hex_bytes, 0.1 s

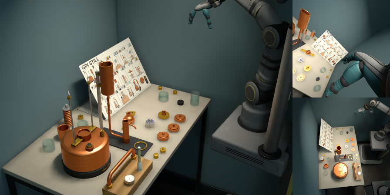R 237 609 1596, 0 100 0, -81 0 58, 81, tips 13 -10 103, 18 89 104, 3 90 105. Base. Camera 1841, 0 53 85, 100 0 0

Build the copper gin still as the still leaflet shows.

8A286C8CC800800800000800800800800800800800800800800800800
